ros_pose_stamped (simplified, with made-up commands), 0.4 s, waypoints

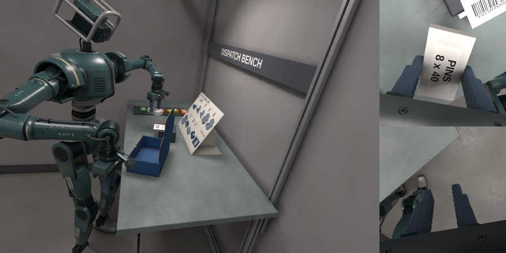R 396 -419 132, -2 -1 -100, 1 -100 1, 26. L 278 303 153, -1 0 -100, -44 -90 0, 52. Base. Camera 719 -916 648, -14 90 -41, 97 22 14
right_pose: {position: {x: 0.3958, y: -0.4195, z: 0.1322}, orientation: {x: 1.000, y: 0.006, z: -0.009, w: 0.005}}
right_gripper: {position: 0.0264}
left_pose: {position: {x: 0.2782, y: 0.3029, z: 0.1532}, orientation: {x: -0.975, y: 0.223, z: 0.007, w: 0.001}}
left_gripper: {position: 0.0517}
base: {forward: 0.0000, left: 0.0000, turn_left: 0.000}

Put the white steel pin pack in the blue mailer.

right_pose: {position: {x: 0.3957, y: -0.4198, z: 0.1316}, orientation: {x: 1.000, y: 0.006, z: -0.009, w: 0.005}}
left_pose: {position: {x: 0.3352, y: 0.1623, z: 0.1489}, orientation: {x: -0.994, y: 0.106, z: 0.002, w: 0.000}}
left_gripper: {position: 0.0438}
